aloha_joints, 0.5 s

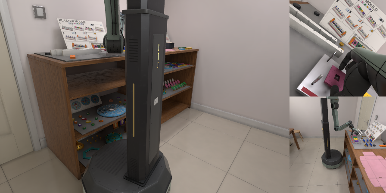R joints 62 4 122 25 -96 -34, 371 -343 925, 0 0 -100, 95 -32 0, 32, tips 21 22 132, 22 91 133, 8 54 76, -14 52 67. Torso joints 677. Base. Camera -483 756 1045, 41 -84 -35, -89 -45 2
[1.087, 0.065, 2.125, 0.430, -1.683, -0.602, 0.28, 0.021, 0.022, 0.132, 0.022, 0.091, 0.133, 0.008, 0.054, 0.076, -0.014, 0.052, 0.067, 0.677, 0.000, 0.000, 0.000]

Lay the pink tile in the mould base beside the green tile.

[1.088, 0.051, 2.106, 0.429, -1.652, -0.616, 0.14, 0.022, 0.034, 0.129, 0.023, 0.080, 0.130, 0.008, 0.054, 0.076, -0.014, 0.052, 0.067, 0.677, 0.000, 0.000, 0.000]
